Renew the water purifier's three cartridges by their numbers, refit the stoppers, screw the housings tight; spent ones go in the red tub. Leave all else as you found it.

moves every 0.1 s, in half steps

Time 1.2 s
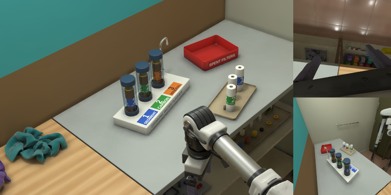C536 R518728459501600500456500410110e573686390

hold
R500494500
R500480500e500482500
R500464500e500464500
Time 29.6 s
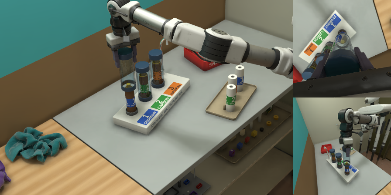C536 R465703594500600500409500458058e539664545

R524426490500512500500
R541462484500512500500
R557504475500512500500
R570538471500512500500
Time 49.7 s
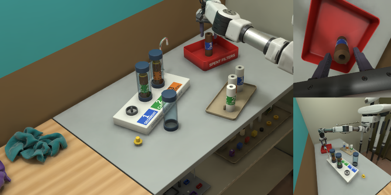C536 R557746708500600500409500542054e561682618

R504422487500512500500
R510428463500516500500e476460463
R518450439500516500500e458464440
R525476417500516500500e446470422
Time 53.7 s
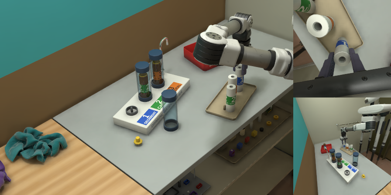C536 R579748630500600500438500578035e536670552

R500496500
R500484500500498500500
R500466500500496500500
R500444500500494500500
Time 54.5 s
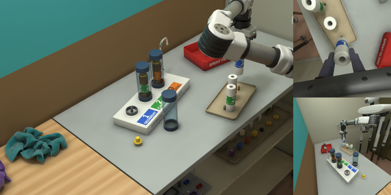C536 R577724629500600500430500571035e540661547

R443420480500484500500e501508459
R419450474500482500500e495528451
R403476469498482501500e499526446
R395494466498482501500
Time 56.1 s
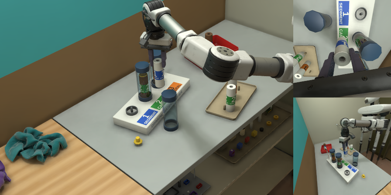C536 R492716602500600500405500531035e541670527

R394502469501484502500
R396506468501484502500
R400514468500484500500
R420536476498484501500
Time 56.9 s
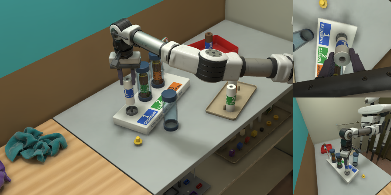C536 R465728594500600500401500512035e536678539

hold
hold
hold
R500506500
R502514499
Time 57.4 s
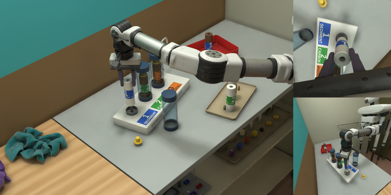C536 R465730594499600500401499512035e536679538

R502522499
R500522500
R499524498
R499524498
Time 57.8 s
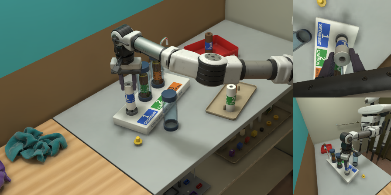C536 R465735594500600500401500512035e535681537

R500524500
R498524501
R498530501
R498530501
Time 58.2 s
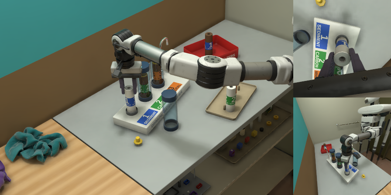C536 R465739594500600500401500512035e535683537

R498528501500500500500
R498526501
R498528501
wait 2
R498522501
R498516501
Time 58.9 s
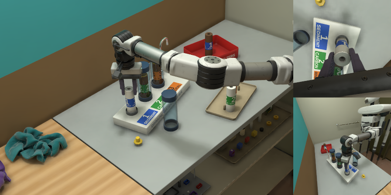C536 R465740594500600500401500512035e535684537

R498508501
R498504501
R498502501
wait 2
R500498500
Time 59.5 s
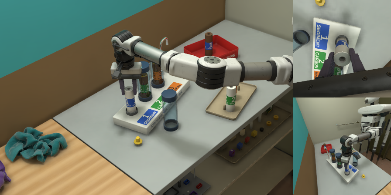C536 R465740594500600500401500512035e535684537

R500496500
hold
hold
R498498501500500500519
hold
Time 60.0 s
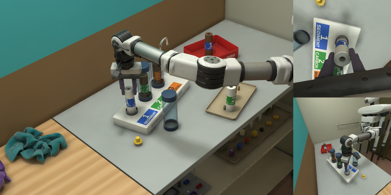C536 R465740594500600500401501512035e535684537

R500500500
hold
R500500500
hold
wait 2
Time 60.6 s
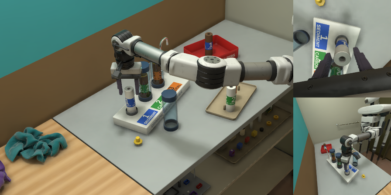C536 R465740594500600500401500512054e535684537

hold
R500484500
R500464500
R502440495
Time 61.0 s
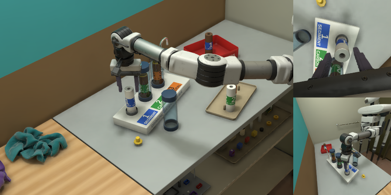C536 R465735594500600500401500512054e535682538

R504434487
R506462468
R508502451
R510542432e515524432
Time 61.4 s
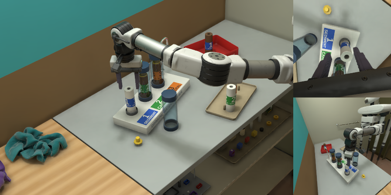C536 R466729586500600500401500512054e537678533

R512566422
R514576417
R514578417
R514576418
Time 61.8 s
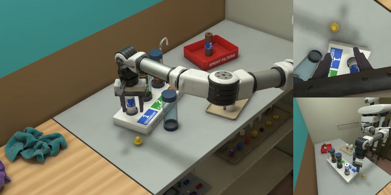C536 R469745569500600500401500512054e541685517

R513572424
R510556441
R507536461
R504518482
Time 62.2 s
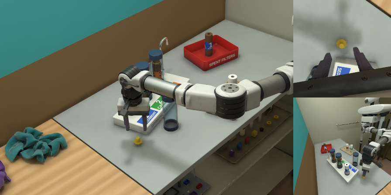C536 R471756558500600500401500512054e545691507

hold
hold
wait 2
R497510499498500501488
R499524498
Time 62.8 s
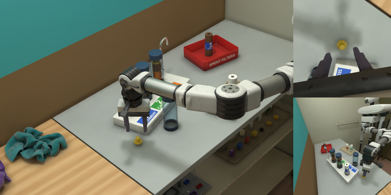C536 R471757557500600500401500512054e545691507

R500542500
R500554500
R500550500
R500532500
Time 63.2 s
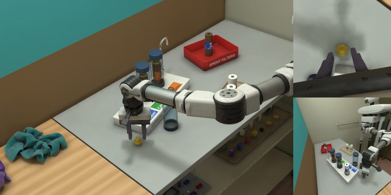C536 R471766557500600499401500512042e545696508

R500516500
hold
R500500500
hold
R500498500500500500460
R500500500500500500460
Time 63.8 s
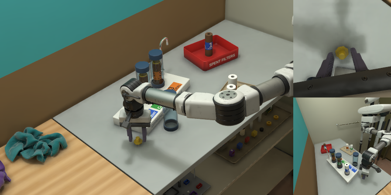C536 R471768557500600499401500512042e545697508

R500500500500500500460
hold
R500500500500500500463
hold
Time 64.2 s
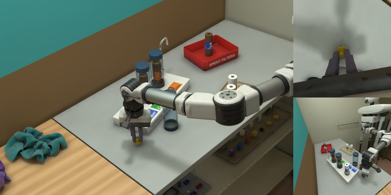C536 R471768557500600499401500512015e545697508

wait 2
R500498500
R500484500
R499464503
R499434512
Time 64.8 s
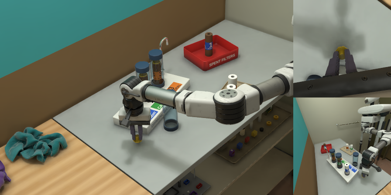C536 R471766558500600499401500512014e545695508

R498412526
R493402544502500499500
R490408559
R489412571
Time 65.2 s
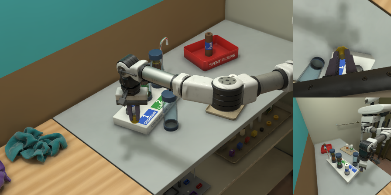C536 R469746566500600500401500512014e543686513

R489416575
R489416575
R488418573
R489424571
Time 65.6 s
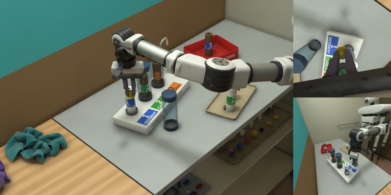C536 R467730580500600500401500512014e539677527

R489438566
R492472554
R494508537
R497532520
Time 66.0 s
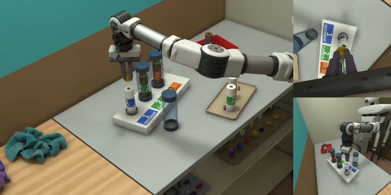C536 R465721593500600500401500512014e536675539

R497536508
R499526503
hold
hold
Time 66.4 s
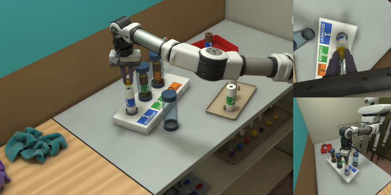C536 R465726594500600500401500511014e536677539

hold
R499506498
R497514499
R497520499
R500520500
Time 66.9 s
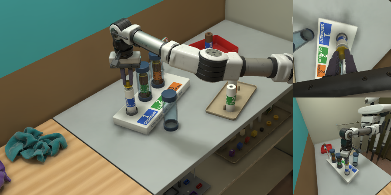C536 R465728594500600500401500512014e536678539

R500520500
R500520500
R500520500
R500524500
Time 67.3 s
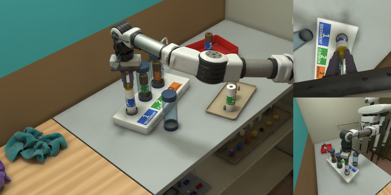C536 R465731594500600500401500512014e535680538

R498522501
hold
hold
R499516498
R499510498
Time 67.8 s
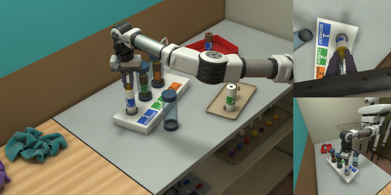C536 R465731594500600500401500512014e535680538

R498504501
R498500501
hold
hold
R500498500
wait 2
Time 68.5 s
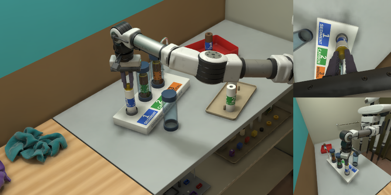C536 R465731594500600500401500512014e535680538

R500498500500500500532
R500500500
hold
hold
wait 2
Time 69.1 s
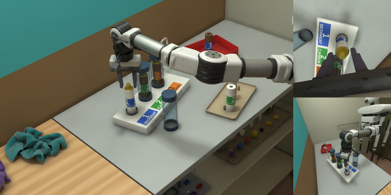C536 R465731594500600500401500512046e535680538

hold
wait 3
R502486499500500500531
R505470497
R522454491
